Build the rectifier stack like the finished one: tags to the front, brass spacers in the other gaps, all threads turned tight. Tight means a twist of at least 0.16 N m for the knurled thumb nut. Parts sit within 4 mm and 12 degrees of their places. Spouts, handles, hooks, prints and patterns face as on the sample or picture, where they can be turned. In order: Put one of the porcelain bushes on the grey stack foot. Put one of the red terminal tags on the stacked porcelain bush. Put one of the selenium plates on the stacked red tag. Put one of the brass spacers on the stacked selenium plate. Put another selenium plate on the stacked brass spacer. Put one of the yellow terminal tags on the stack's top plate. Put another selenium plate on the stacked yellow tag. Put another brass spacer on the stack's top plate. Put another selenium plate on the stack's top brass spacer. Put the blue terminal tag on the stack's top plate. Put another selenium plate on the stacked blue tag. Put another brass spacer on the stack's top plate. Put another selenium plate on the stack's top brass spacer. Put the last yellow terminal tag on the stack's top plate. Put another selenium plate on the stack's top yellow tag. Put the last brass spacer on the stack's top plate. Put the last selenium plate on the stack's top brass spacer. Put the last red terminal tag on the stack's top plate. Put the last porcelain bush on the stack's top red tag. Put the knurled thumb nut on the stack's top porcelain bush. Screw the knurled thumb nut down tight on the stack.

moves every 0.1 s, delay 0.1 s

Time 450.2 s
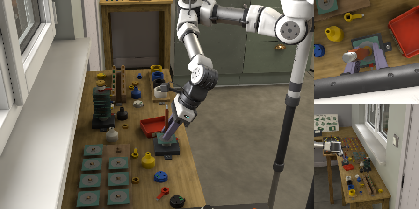C529 R505675509450586496492500600032e529599598

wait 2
R504495500
R509488501
R517476502e502482501
R523467502
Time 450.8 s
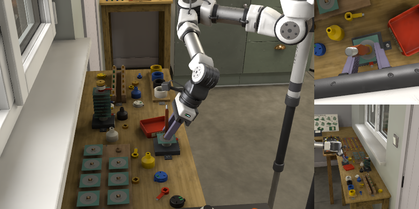C529 R506673509450586496492500600032e529598598

R529458502
R531455503
R532454503
R529456502
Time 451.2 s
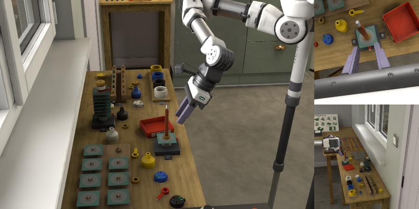C529 R517658509450586496492500600032e531588599

R518462497
R502471492500500499509
R481483484
R464493478500500500517
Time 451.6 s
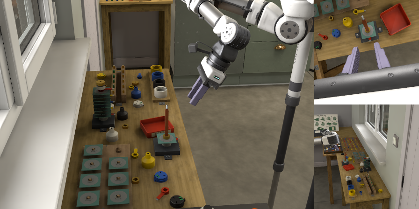C529 R525643509450586496492500600032e532580598

R453499474
R450501473500500500513
R449502473
R449502473500500500509
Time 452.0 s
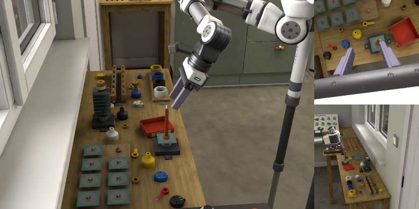C529 R508641499450587496492500600056e529581592

R449504474
R452507476
R458515480
R466525486
